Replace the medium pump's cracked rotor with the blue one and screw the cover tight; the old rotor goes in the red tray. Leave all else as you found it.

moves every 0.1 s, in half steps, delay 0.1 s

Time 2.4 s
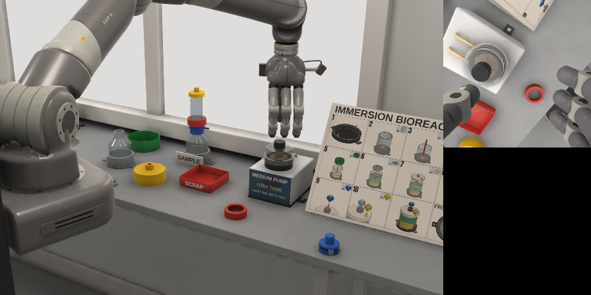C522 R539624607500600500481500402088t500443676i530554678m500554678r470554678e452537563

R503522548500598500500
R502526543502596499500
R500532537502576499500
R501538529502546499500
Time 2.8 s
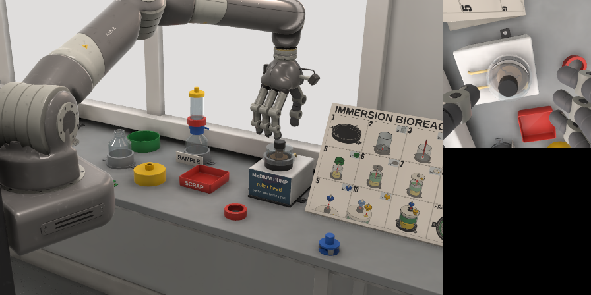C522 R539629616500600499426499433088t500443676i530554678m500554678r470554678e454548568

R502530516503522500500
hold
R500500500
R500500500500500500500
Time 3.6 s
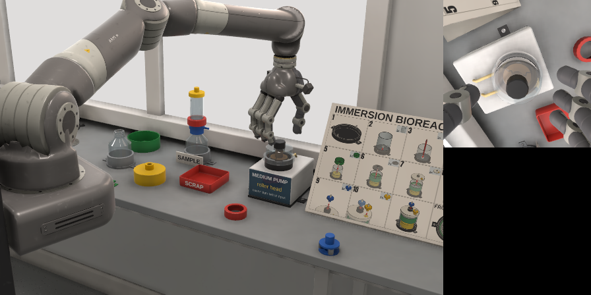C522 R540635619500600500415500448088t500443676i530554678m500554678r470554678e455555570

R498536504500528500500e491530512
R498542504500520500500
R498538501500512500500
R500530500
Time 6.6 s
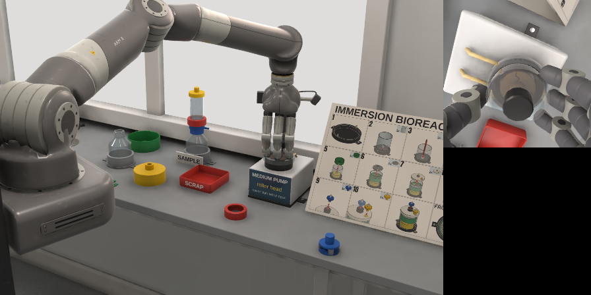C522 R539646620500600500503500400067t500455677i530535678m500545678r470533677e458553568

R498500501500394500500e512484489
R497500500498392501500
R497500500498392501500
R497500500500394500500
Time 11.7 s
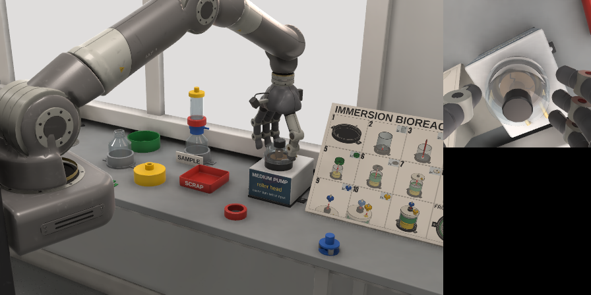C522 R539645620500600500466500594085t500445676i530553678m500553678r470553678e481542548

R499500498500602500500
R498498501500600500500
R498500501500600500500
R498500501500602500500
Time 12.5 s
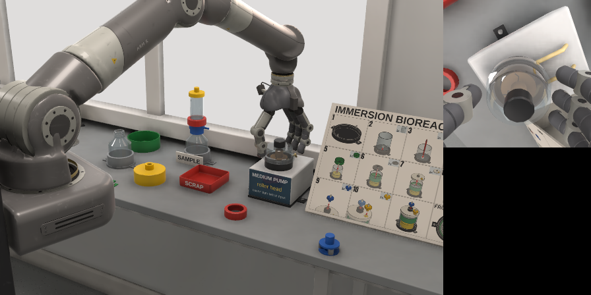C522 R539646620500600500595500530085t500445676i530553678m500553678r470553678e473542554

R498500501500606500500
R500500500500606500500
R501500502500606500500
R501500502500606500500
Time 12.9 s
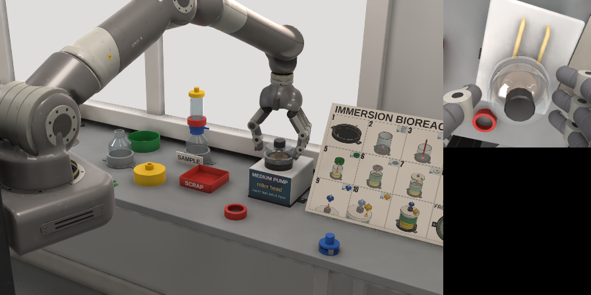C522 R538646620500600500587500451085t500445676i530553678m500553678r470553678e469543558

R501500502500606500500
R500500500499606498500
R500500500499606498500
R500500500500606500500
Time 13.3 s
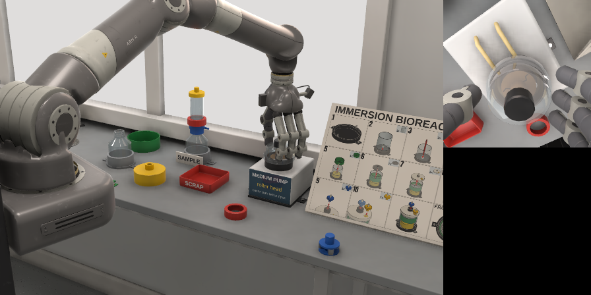C522 R539646620500600500524500403085t500445676i530553678m500553678r470553678e465546562

R502500499500606500500
R502500499500606500500
R502500499500606500500
R502500499500606500500
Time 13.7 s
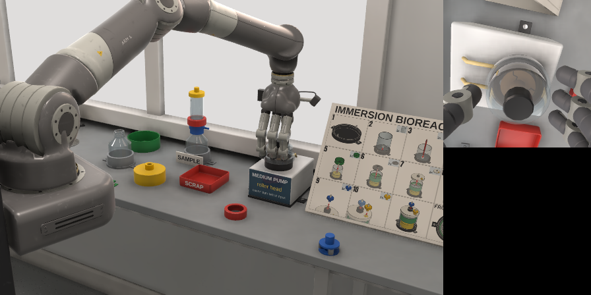C522 R539645620500600500445500416085t500445676i530553678m500553678r470553678e462549565

R502500499500606500500
R500500500500586500500
R500500500500544500500
R502500499
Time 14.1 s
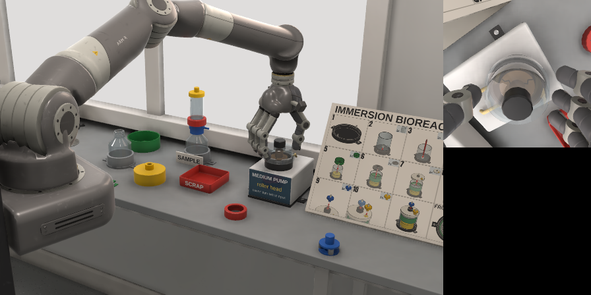C522 R539645620500600500407500463085t500445676i530553678m500553678r470553678e459553567

hold
hold
Rt500518500i500488500m500487500r500489501
Rt500515502i500492502m500491502r500493502
Rt500520500i500486499m500486499r500486499
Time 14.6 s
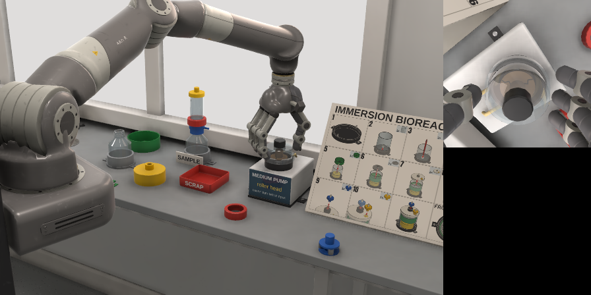C522 R539646620500600500407500463080t500447676i530551678m500551679r470551678e459552567

Rt500521497i500486498m500486498r500486498
Rt500523496i500486498m500485498r500486498
Ri500488499r500488499
Ri500487498r500488498
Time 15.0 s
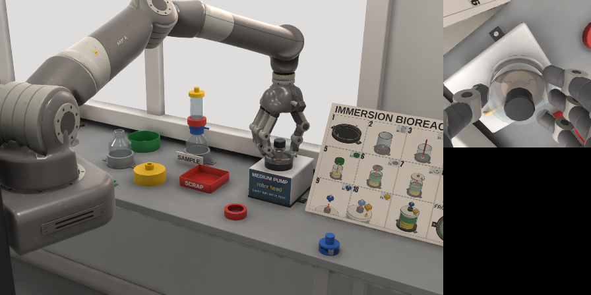C522 R540645620500600500407500463068t500456678i530537678m500547679r470536677e459552567

Ri500487497r500488498
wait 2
R497500500500472500500
R497500500500442500500
R497500500500416500500
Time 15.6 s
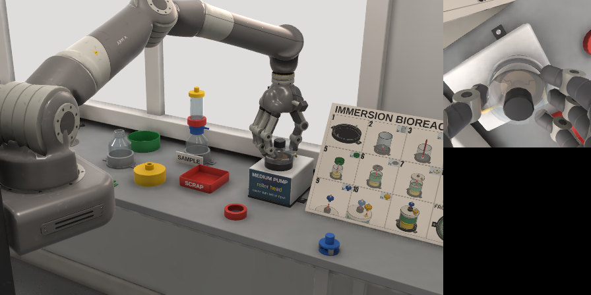C522 R539645620500600500417500444068t500455678i530535678m500546679r470534678e460551566

R497500500498400501500
R497500500498392501500
R497500500500392500500
R497500500500392500500
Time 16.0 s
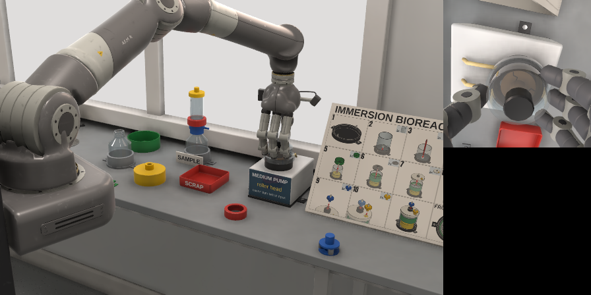C522 R539645620500600500472500404068t500455678i530535678m500546679r470534678e463549564

R497500500500394500500
R497500500500394500500
R497500500500394500500
R497500500500392500500
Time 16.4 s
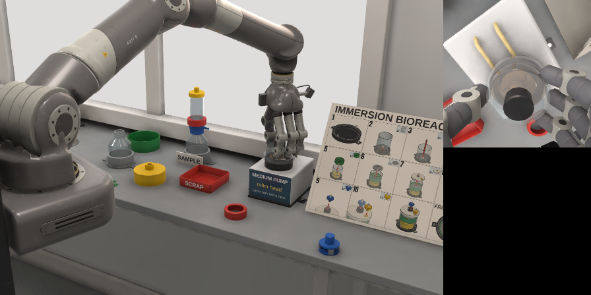C522 R539645620500600500559500420068t500455678i530535678m500546679r470534678e467544559

R497500500500392500500
R497500500500394500500
R497500500500394500500
R500500500500392500500
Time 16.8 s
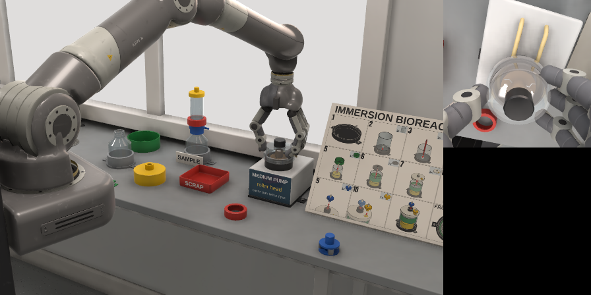C522 R539645620500600500598500479068t500455678i530535678m500547679r470535678e471542556

R500500500500392500500
R497500500500394500500
R497500500500394500500
R498500501500392500500
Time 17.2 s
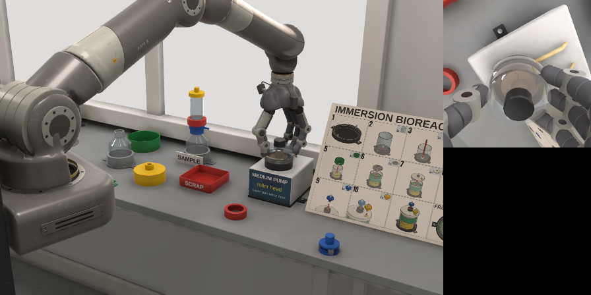C522 R539645620500600500575500566068t500455678i530535678m500547679r470535678e476541552

R498500501500394500500
R498500501501398502500
R498500501501398502500
R498500501500398500500
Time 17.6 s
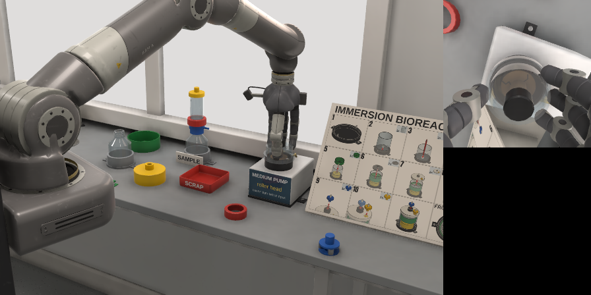C522 R539645620500600500515500599068t500455678i530535678m500547679r470535678e479541549

R498500501500398500500
R498500501500398500500
R498500501501398502500
R498500501500400503500
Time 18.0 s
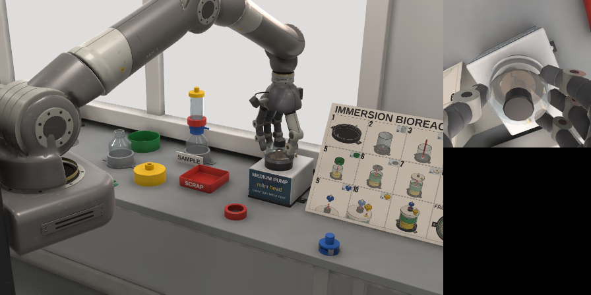C522 R539645620501600500440500580068t500455678i530535678m500546679r470534678e482541546

R498500501498400501500
R497500500500398500500
R497500500500398500500
R497502500498398501500e533518473
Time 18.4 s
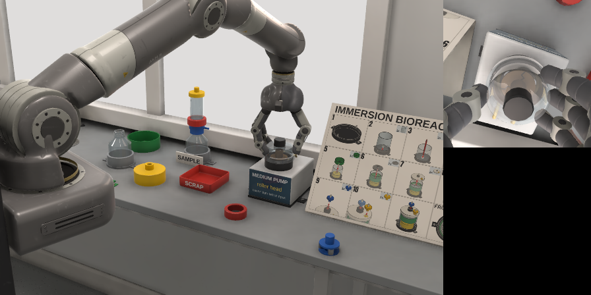C522 R539645620501600500400501505068t500455678i530535678m500546679r470534678e486543543

R496502501498396501500e549530459
R498498501501418502500e541526467
R500494500501462502500
R499492498
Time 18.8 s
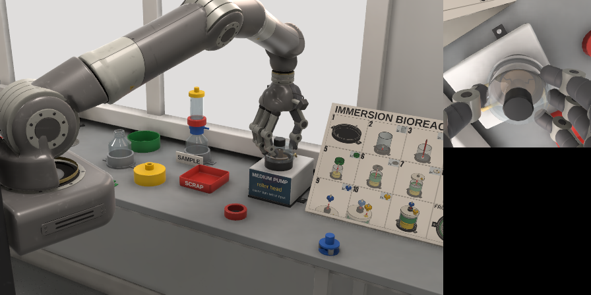C522 R539644620500600500413500450068t500455678i530535678m500546679r470534678e494547537

hold
hold
hold
hold
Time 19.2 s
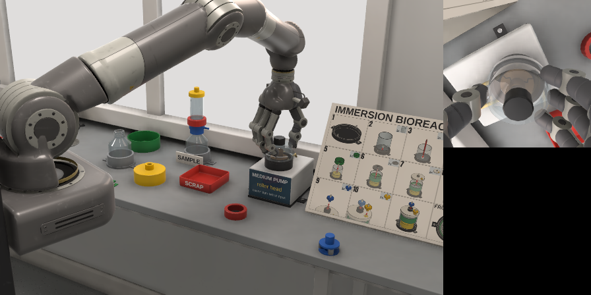C522 R539643620500600500413500450068t500455678i530535678m500546679r470534678e494547537

R500478497
R500456487500502500500
R500458453500510500500
R501476417500518500500
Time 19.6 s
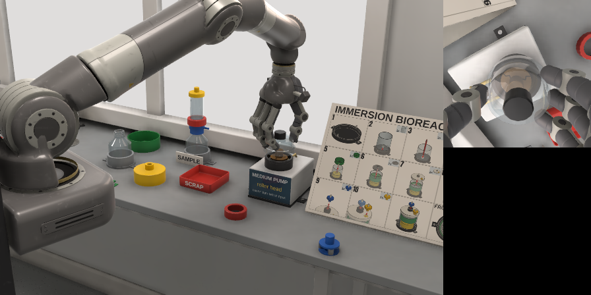C522 R539637616500600500412500453068t500455678i530535678m500546679r470534678e494540532

R503502396500522500500
R500526393498522501500
R499544398498522501500e515472429
R500552403498522501500e515482436
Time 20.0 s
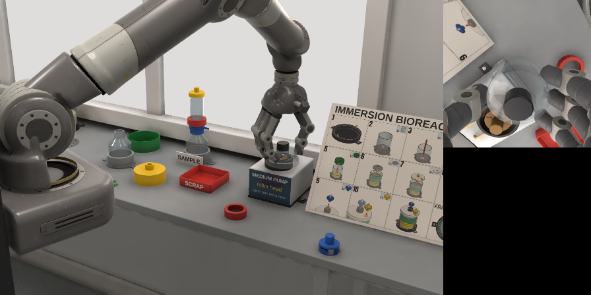C522 R539640596501600500406501467068t500455678i530535678m500546679r470534678e495530519

R499564408500522503500e513492450
R502574422500520500500e514504465
R500582443500520500500
R500582463498518501500
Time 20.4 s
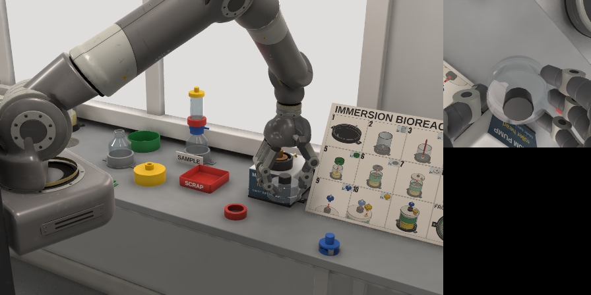C522 R539658576500600500401500485068t500455678i530535678m500546679r470534678e499530507

R500572480498510501500
R500562493500504500500
R500544497
R499530498
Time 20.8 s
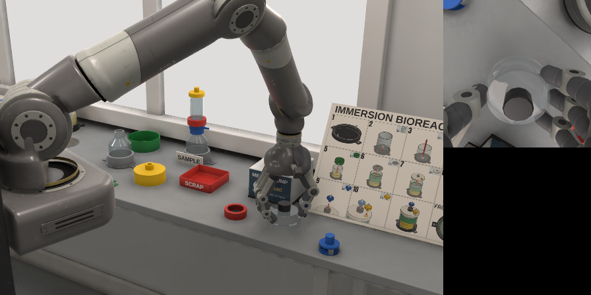C522 R539672573500600500401500490068t500455678i530535678m500546679r470534678e503537509

R500514500
hold
hold
hold
Rt500517497i500491498m500489499r500492498
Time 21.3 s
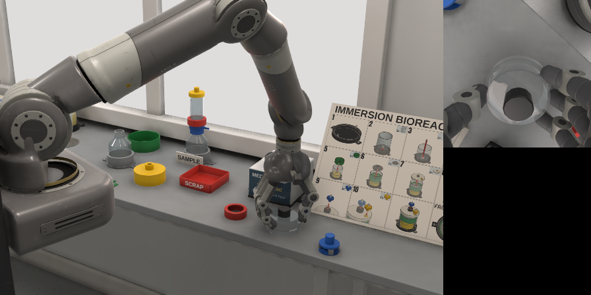C522 R539673573500600500401500490071t500453678i530536678m500547679r470535678e503538509

R500500500t500506500i500497500m500496500r500497500
Rt500499500i500501500m500501500r500501500
Rt500498500i500502500m500502500r500502500
Rt500497500i500503500m500503500r500503500
R498496501t500496500i500504500m500504500r500504500
R498472501t500489499i500517500m500511500r500518500
R500450500t500492498i500515500m500508499r500516500
R500462500t500495498m500503499r500512500
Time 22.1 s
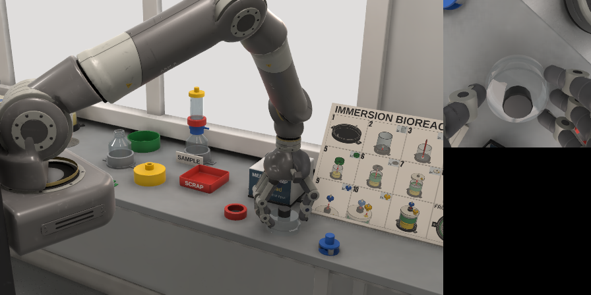C522 R539671573500600500401500490079t500449678i530541678m500552680r470541678e503536509

R499488498t500500499i500504500m500497499r500504500
Rt500501499m500496499
hold
R500496500t500503500i500496500m500497500r500496500
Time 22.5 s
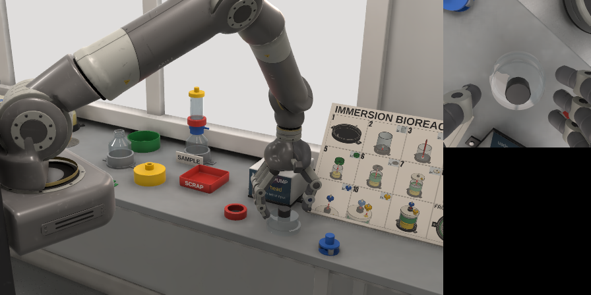C522 R539666573500600500401500490085t500445676i530553678m500553678r470553678e501533508

R500484500t500511500i500488500m500489500r500488500
R498466504t500512500i500488500m500488500
R488452521500502500500t500512500i500488500m500488500r500488500
R478444541t500512500i500488500m500488500r500488500
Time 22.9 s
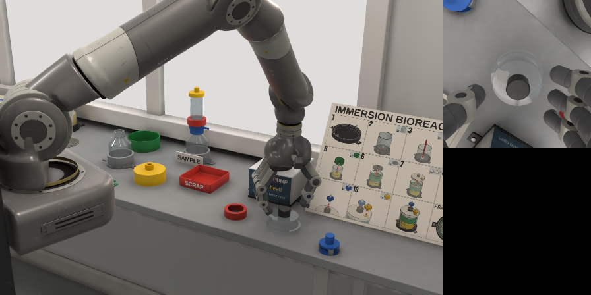C522 R539662573500600500401500490070t500452676i530544678m500545678r470544678e500531507

R469450563500502500500t500512500i500488500m500488500r500488500
R467458577500504500500t500502500i500499500m500499500r500499500
R474464582t500508498i500496499m500496499r500496499
R485464584500504500500t500502500i500499500m500499500r500499500
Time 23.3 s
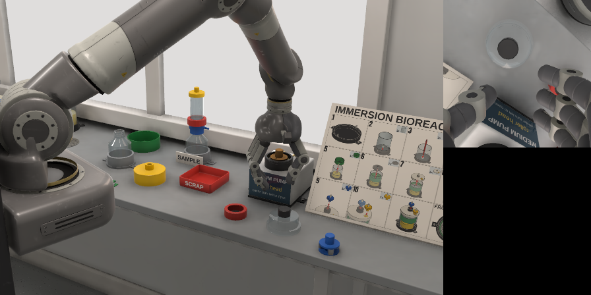C522 R532650588500600500400500492048t500463676i530533678m500534678r470533678e494527516

R500462584t500507498i500495499m500495499r500495499
R513462585500502500500t500502500i500498500m500498500r500497500
R525466581500504500500t500503500
R530472575t500508498i500496499m500496499r500496499
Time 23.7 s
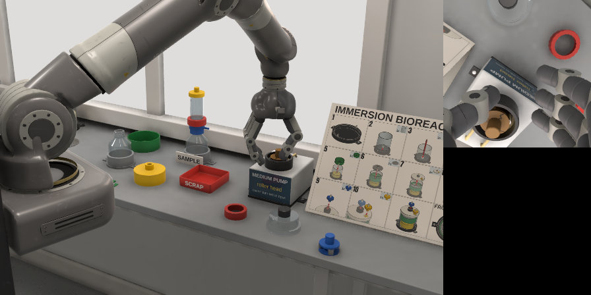C522 R533643605500600500400500494040t500468675i530530678m500531678r470530678e493531525

R532490563500502500500t500501500i500499500m500499500r500499500
R527510550t500505499i500497500m500497500r500497500
R516528528t500496502i500501501m500500501r500502501
R507536510
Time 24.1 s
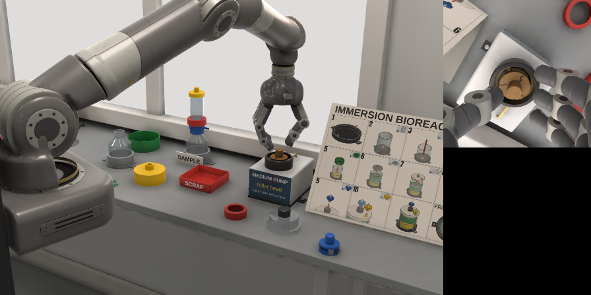C522 R539641620499600499400499496034t500472674i530528678m500529677r470527678e492546539

R502532499
R500524497i500501500
R502512499t500499500
hold
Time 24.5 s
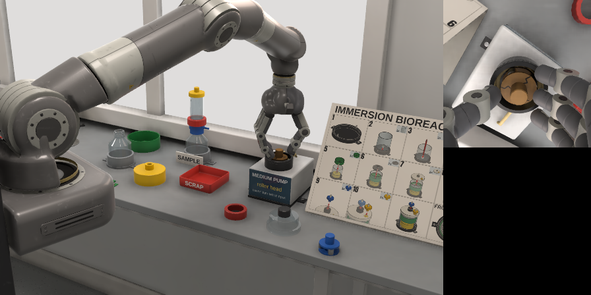C522 R540647620500600500400500496037t500469676i530529678m500529678r470529678e493548539

R500500500
hold
Rt500508501m500495501
Rt500512499m500491498
Rt500512498m500491497
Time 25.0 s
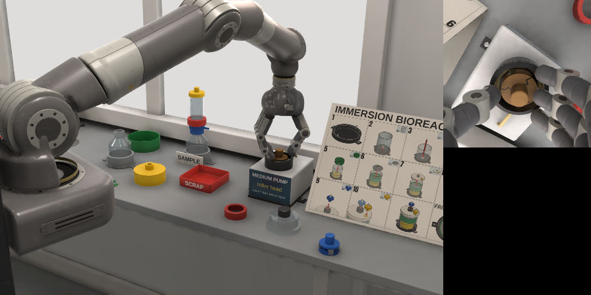C522 R540647620500600500400500496034t500470677i530529678m500527679r470529678e493548539

Rt500514497m500491497
Rt500513496m500491497
Rt500512497m500491497
Rt500511497
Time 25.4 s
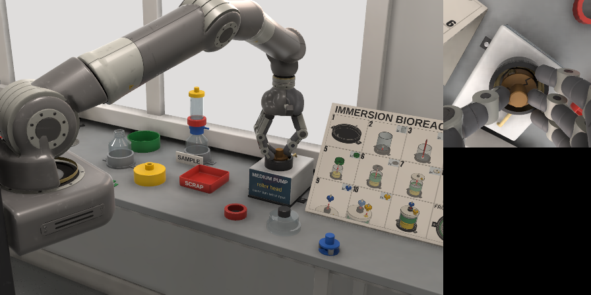C522 R540648620500600500400500496018t500481675i530529678m500522677r470529678e493548539

hold
Rt500509498m500489496
hold
hold
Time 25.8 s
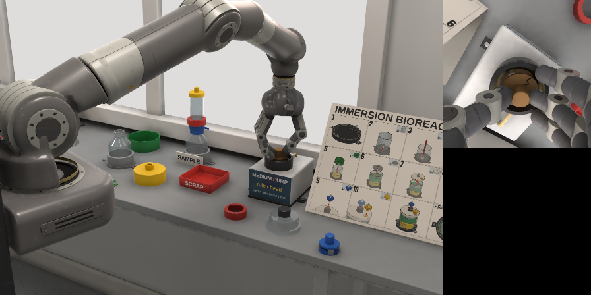C522 R540647620500600500400500496017t500483675i530529678m500523677r470529678e493548539

hold
R500494500
R500484500
R498462501
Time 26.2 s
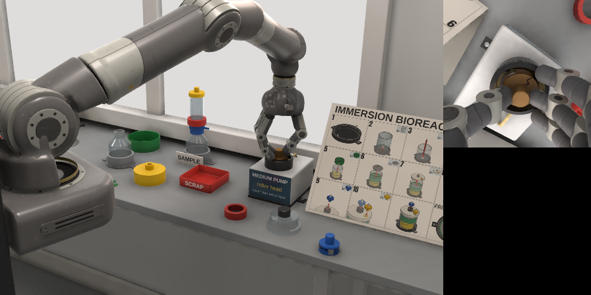C522 R540647620500600500400500496017t500483676i530529678m500523677r470530678e492547539

R494442502
R475422506500502500500e486458491
R452418516500504500500
R420452527
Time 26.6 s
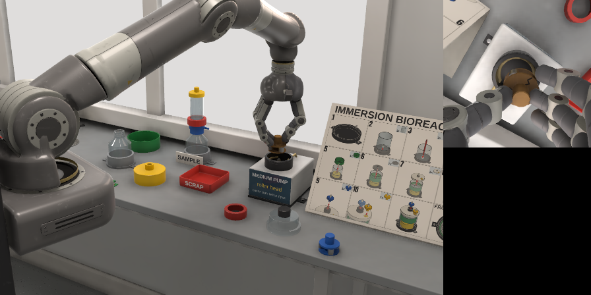C522 R538635621500600500400500497017t500483676i530529678m500523677r470530678e490542537

R395496536498502501500
R389530538498504501500
R393544537500504500500
R396554535500504500500
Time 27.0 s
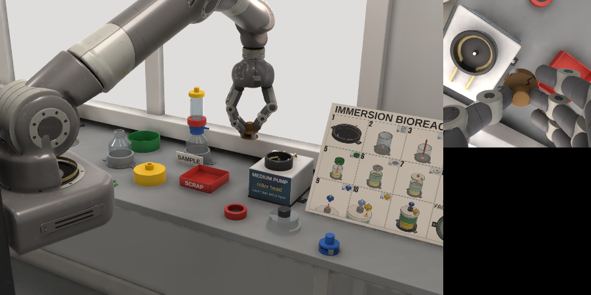C522 R514634629500600500400500500017t500483676i530529678m500523677r470530678e482534541

R401562534
R411576531501502502500
R426582525501504502500e491536532
R454576515e499538526
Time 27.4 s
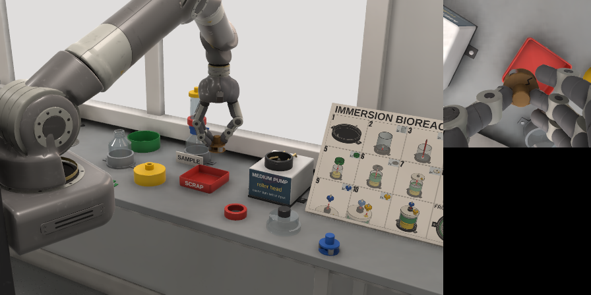C522 R493649636500600499400500502017t500483676i530529678m500524677r470530678e478539549

R476564508
R492536503
hold
hold
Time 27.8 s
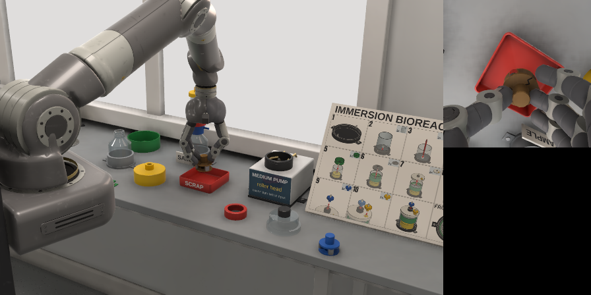C522 R488660638500600500400500503017t500483676i530529678m500524677r470530678e478544552

hold
R500512500
R501526502
R501534502
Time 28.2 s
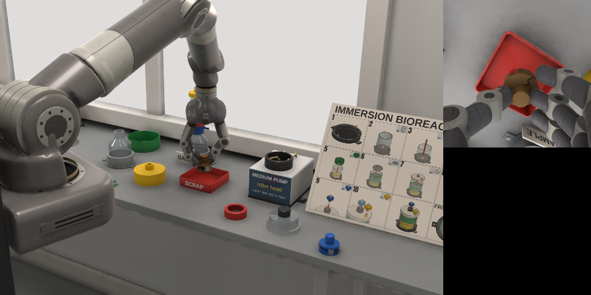C522 R488662638500600500400500503017t500483676i530529678m500524677r470530678e478545553

R501534502
R500530500
R500522500
R502514499
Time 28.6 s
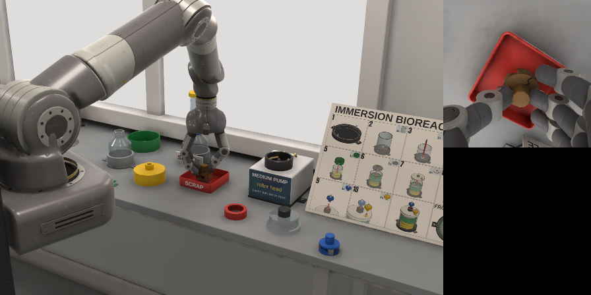C522 R488668638500600500400500503017t500483676i530529678m500524677r470530678e478549554

R502508499
R500502500
hold
hold
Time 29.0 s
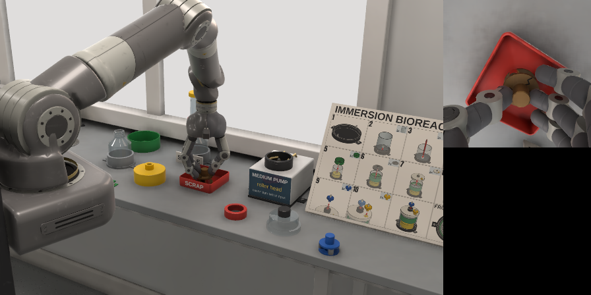C522 R488670638500600500400500503017t500483676i530529678m500524677r470530678e478550555

Rt500504499m500494498
Rt500499500m500499500
Rt500498500i500502500m500501500r500502500
Rt500497500i500503500m500502500r500503500
Rt500497500i500505500m500504500r500505500
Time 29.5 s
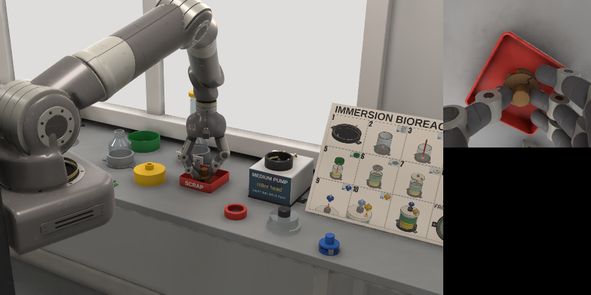C522 R488670638500600500400500503020t500481676i530530678m500525677r470530678e478550555

R500494500t500490500i500506500m500507500r500506500
R500472500t500488500i500503500r500503500
R504448495i500499500m500502501r500499500
R520430473500502500500i500495500m500499501r500495500
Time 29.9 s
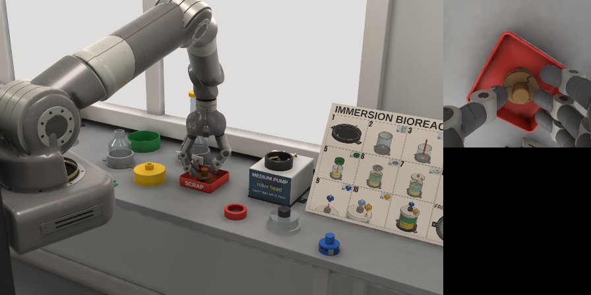C522 R488666639500600500400500503035t500473676i530535678m500531677r470535678e478546553

R540426450i500495500r500494500
R561444428500504500500i500496500
R572472412500506500500
R577490406498504501500e539470429
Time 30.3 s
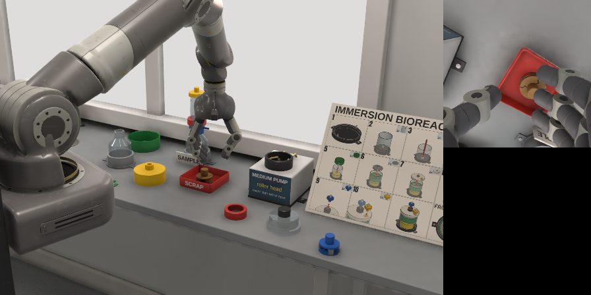C522 R499653626500600501400500506038t500469676i530530678m500530678r470530678e483533540

R579498404498504501500
R579502404498506501500
R577500406
R576502404498504501500
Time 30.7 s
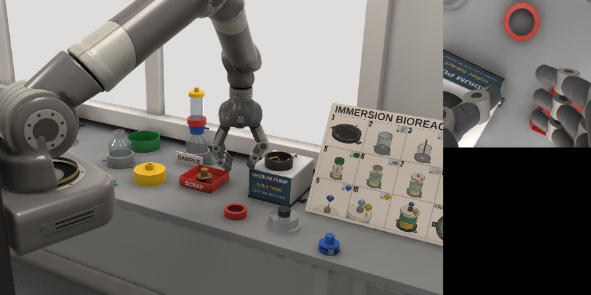C522 R514652607500600501400500509038t500469676i530529678m500530678r470529678e489529528

R579502404500506500500
R579502404
R577500406499504498500
R578500407499506498500
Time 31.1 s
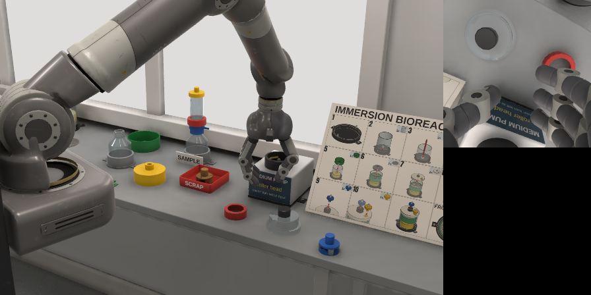C522 R533653583500600501401500512038t500469676i530529678m500530678r470529678e495526511

R578500407
R579502404498504501500e525510439
R577504403498506501500
R575512407500506500500
